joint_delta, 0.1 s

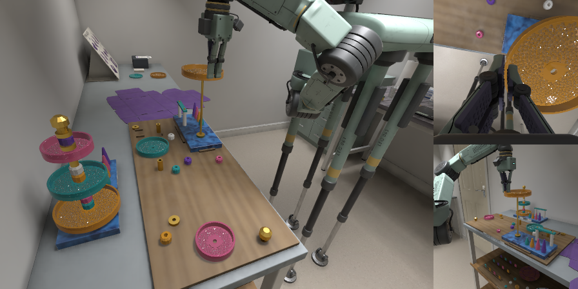R joints -61 123 56 101 49 111 112, 592 -20 286, 2 0 -100, 19 -98 0, 2. Torso joints 597. Base. Camera 836 596 450, -35 -77 -53, -93 37 7

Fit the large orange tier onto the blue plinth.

R498495502508503496499498 B500500500
